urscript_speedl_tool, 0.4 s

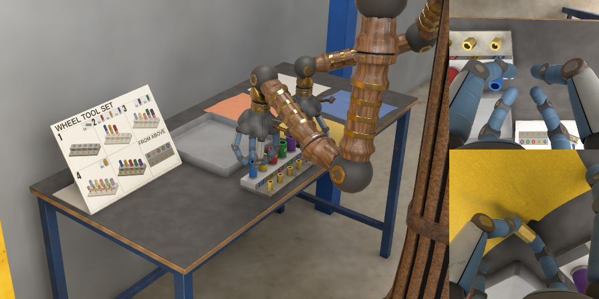R 283 1138 2219, 1 100 2, -54 3 -84, 22, tips 0 -19 179, 116 0 177, 0 22 179, -116 0 177. L 91 1023 1842, -8 100 4, 13 5 -99, 36, tips 0 28 179, 28 0 179, 0 -28 179, -28 0 179. Base. Camera 1166, 0 47 88, 100 0 0

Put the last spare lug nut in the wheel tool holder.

speedl(in_tool([0.000, -0.005, -0.031, 0.00, 0.00, 0.00]), a=5) # right
rq_move(246) # right
set_thumb([0.000, 0.000, 0.000]) # right
set_index([0.000, 0.000, 0.000]) # right
set_middle([0.000, 0.000, 0.000]) # right
set_ring([0.000, 0.000, 0.000]) # right
speedl(in_tool([0.000, 0.000, 0.000, 0.00, 0.00, 0.00]), a=5) # left
rq_move(208) # left
set_thumb([0.000, 0.000, 0.000]) # left
set_index([0.000, 0.000, 0.000]) # left
set_middle([0.000, 0.000, 0.000]) # left
set_ring([0.000, 0.000, 0.000]) # left
set_base([0.000, 0.000, 0.000])
